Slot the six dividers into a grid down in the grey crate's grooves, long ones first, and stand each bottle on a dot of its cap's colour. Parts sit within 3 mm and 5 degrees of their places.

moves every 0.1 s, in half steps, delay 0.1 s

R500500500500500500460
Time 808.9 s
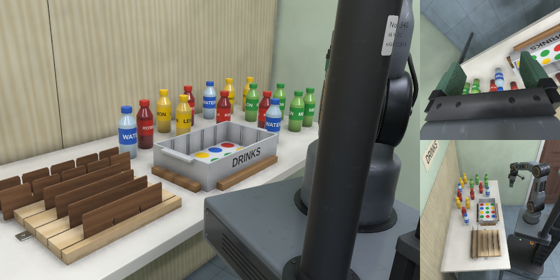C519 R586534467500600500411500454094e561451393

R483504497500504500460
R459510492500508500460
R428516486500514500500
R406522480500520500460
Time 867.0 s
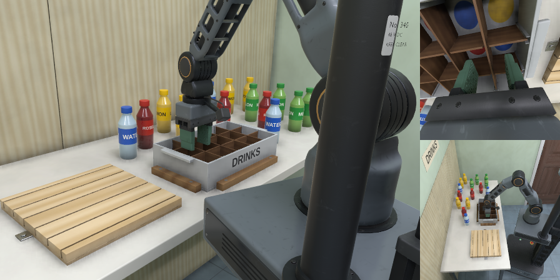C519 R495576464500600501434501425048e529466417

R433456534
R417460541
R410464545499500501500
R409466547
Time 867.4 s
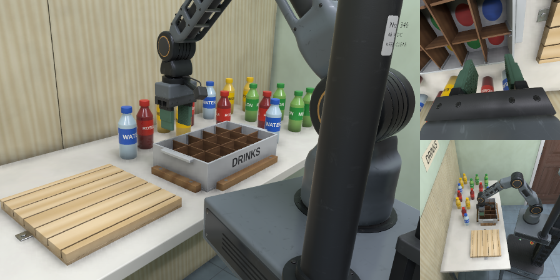C519 R480567471501600500434501425048e525467417

R409466547
R410468545
R410470545
R414474544501498501500
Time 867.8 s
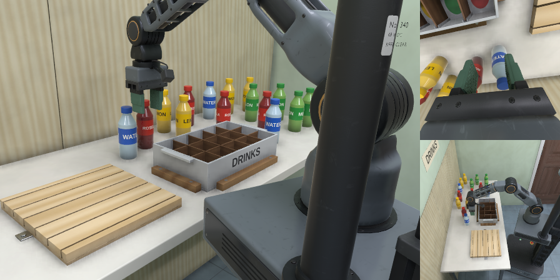C519 R460560481501600500434500425048e516478422

R433486534
R457500522
R480504511
hold
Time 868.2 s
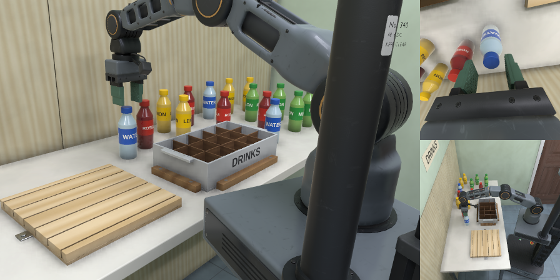C519 R448558487501600500435500424048e507492428

hold
hold
R499516501500500500494
R497532503
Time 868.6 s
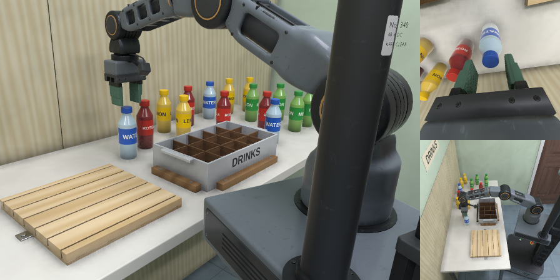C519 R447558487500600500435500424048e507493428

R499540501
R500534500
R500520500
hold
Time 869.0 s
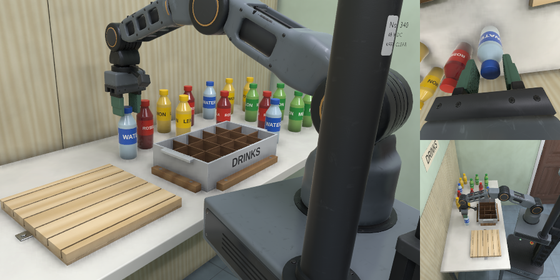C519 R447566487500600500435500424042e505496429

hold
R500498500500500500460
R500500500500500500460
R500500500500500500466
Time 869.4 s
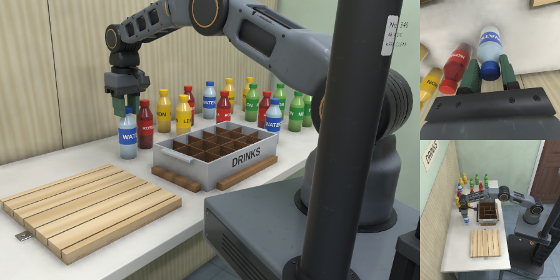C519 R447566488500600500435500424030e505496429

hold
R500498500
R500488500
R503474497
R517446489
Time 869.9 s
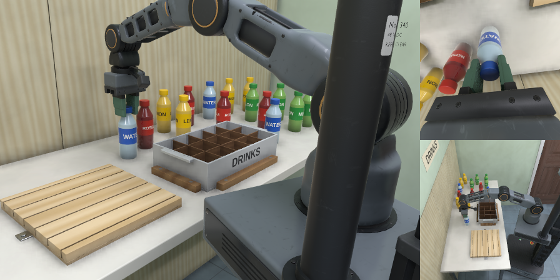C519 R447565488500600500435500424028e505496429

R534426478
R553422465
R566436453
R577450445
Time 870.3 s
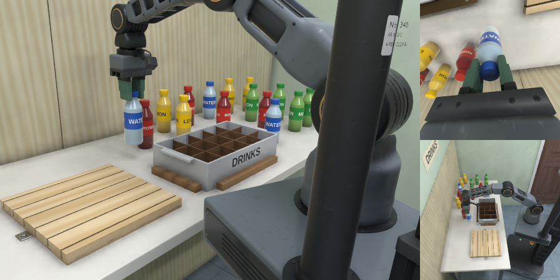C519 R455551482500600501435500424028e515477421

R583460442
R587472441
R589484439
R589494439
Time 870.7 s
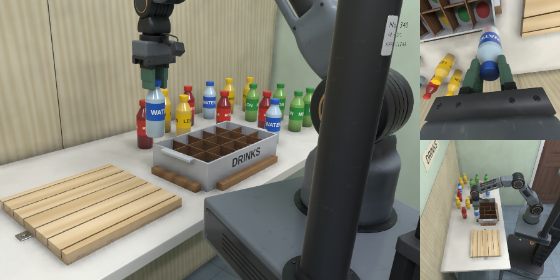C519 R471544471500600501435500424028e525465412

R583500442
R564506454
R544510468
R523508486
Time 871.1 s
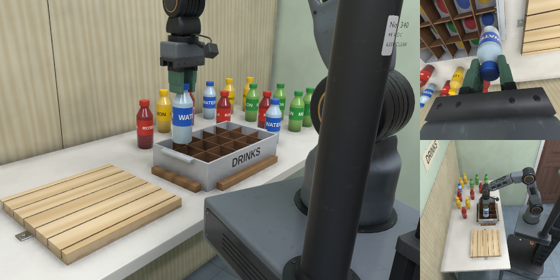C519 R488543459500600501435500424028e537456401

hold
R500500500
hold
R500502500
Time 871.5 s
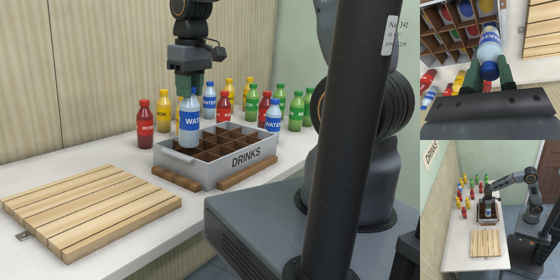C519 R490545458500600500435500424028e539455400

R500514500
R499528501503500500500
R499542501
R499552501
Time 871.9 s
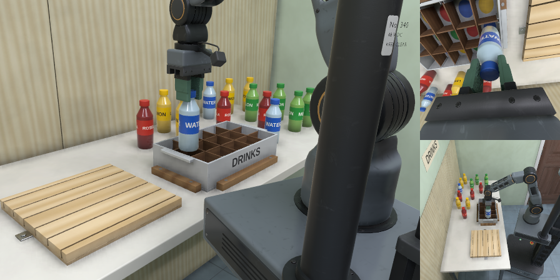C519 R490548458500600501435501424028e538456401

R501560501
R500560500
R500546500
R500530500500500500512
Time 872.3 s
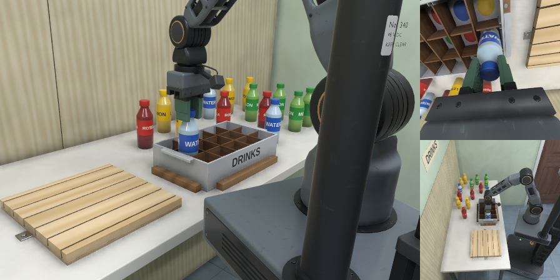C519 R490560458500600501435501424028e534458406

R501514499
hold
hold
hold
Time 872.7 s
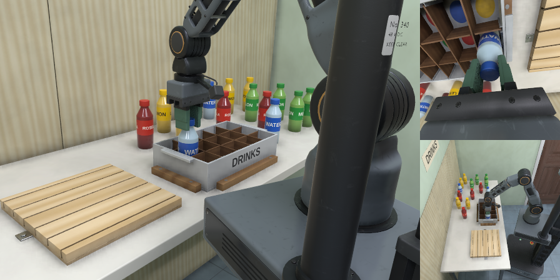C519 R490564458500600502435501424032e532460407

hold
hold
hold
R501494501
R500482500e500484500
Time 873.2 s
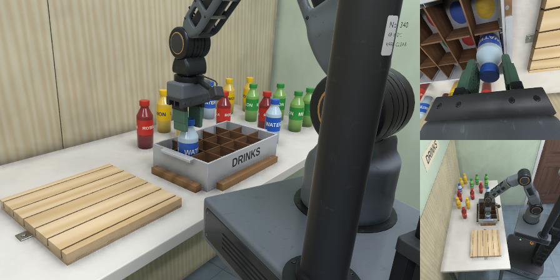C519 R490564458500600501435501424040e532460408

R500466500e499466501
R500454500e500454500
R500448500e503454497
R500450500e503456497
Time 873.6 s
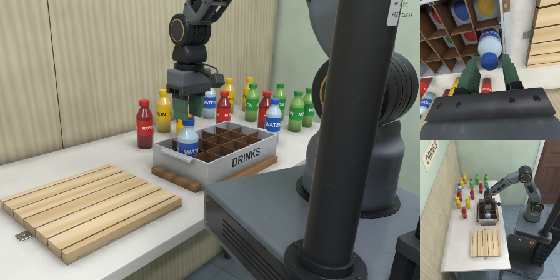C519 R490556458500600501435501424040e532453407

R500456500e500458500
R500464500e497460503
R500478500e496468507
hold
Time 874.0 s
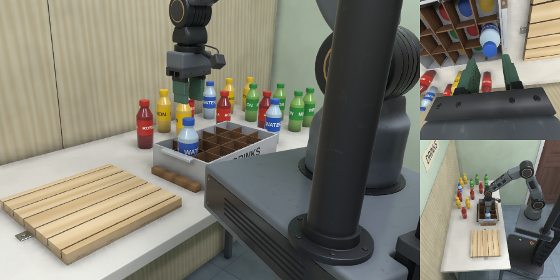C519 R490547458500600501435501424040e533444407

hold
hold
hold
hold
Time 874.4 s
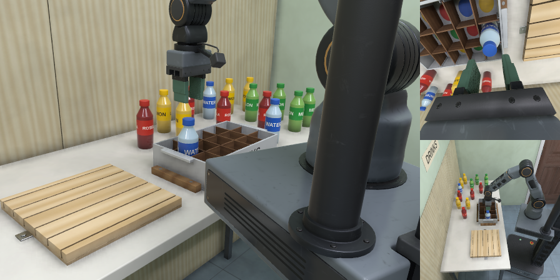C519 R490547458500600501435501424040e532442408

B500500497
B500500490
B500500477
R501500501 B499500464
B499500454
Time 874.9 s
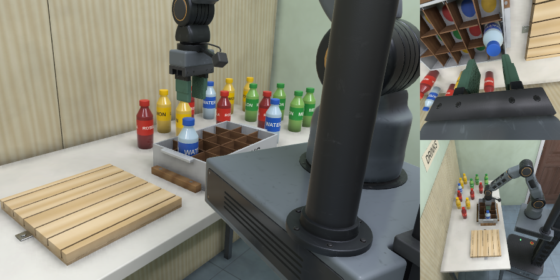C519 R493547460500600502433501426040e533442408

R503500500 B499500445
R501500501500502500500 B499500437
B499500430
B499500425
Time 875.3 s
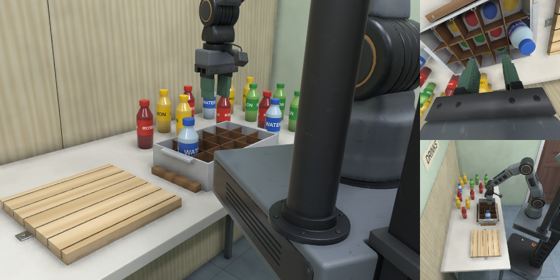C519 R512547471501600501420501440040e543442413

B499500421
R503500500 B499500420
B499500420
B498500422
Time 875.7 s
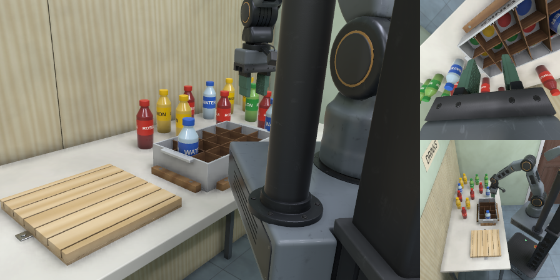C519 R534547479501600501409501458040e552442416

B498500427
R499498499 B499500433
B500500440
R499500501 B499500448
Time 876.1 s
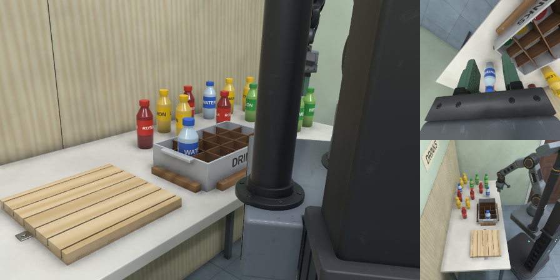C519 R560547482501600501402501478040e563442416

B499500459
B499500470
B500500482
R499500501 B501500492
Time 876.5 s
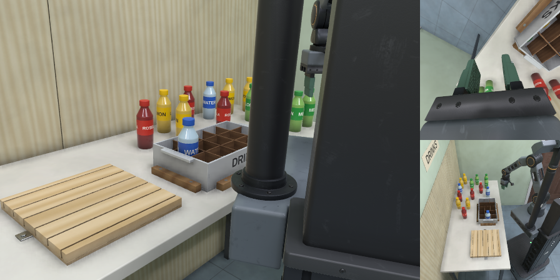C519 R576547481501600501400501492040e571442416

R497500500500498500500 B507500491
B518500479
B530499462
R504502504 B540498447
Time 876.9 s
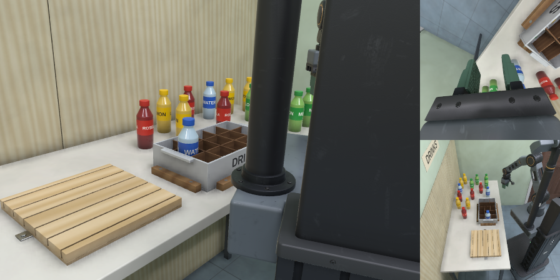C519 R579547483501600501400501494040e573442419

R504500501 B549497438
R503500500500502500500 B555497432
B558496429
R501500499 B559496426
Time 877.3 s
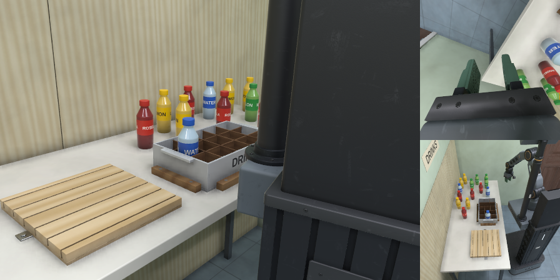C519 R608547497501600501401501512040e590442435

B558496429
B553497435
B546497444
B537498454
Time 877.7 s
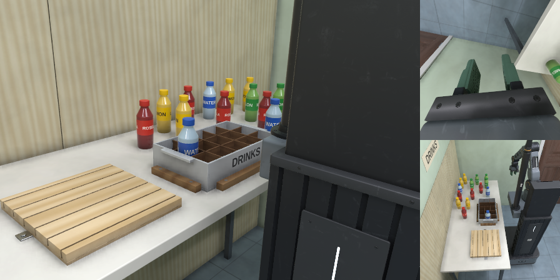C519 R649547508501600500406501535040e619442452

B526499468
R497498500 B514499484
R494498500500498500500 B505499498
B504499509
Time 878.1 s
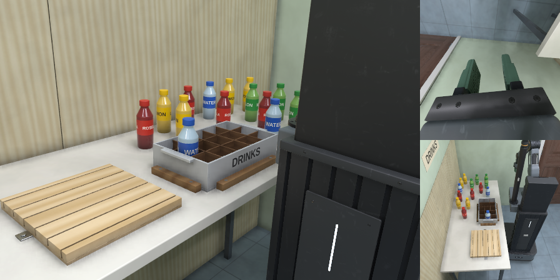C519 R664547509501600500410501543040e626442455

B507500519
B512500529
R499500501 B516500538
B520500547
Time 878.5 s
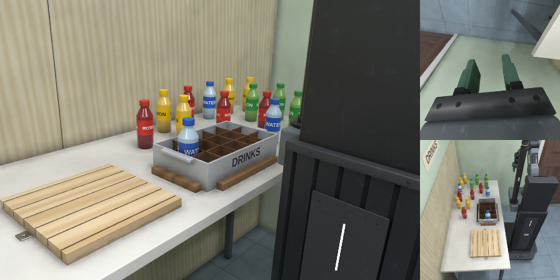C519 R661547515501600500407501538040e627442459

B524501556
B527501566
B530502572
R499500501 B532502577
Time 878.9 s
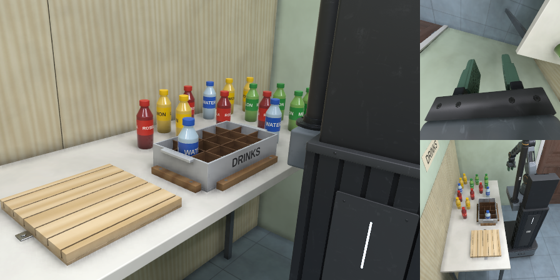C519 R651547531501600500403501523040e626442470

R499500501 B534502582
B535503584
B536503587
B536503586
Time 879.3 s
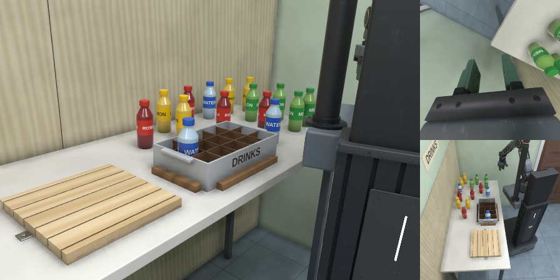C519 R633547551501600501400501501040e622442487

B536503584
B536503583
B535503580
B532503575
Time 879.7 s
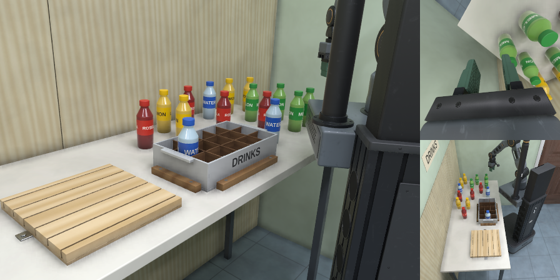C519 R608547568501600501403501476040e613442503

B529503568
B527502562
B524502553
B521502546
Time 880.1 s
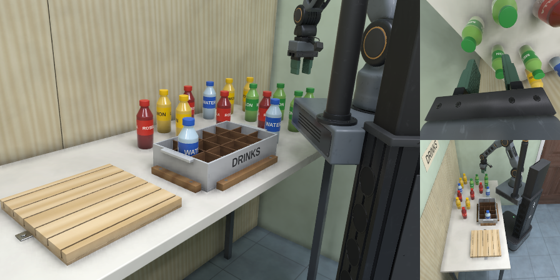C519 R584547577501600501410501457040e602442514

R501500499 B517501537
B513501527
B508501518
R501498501 B504501510
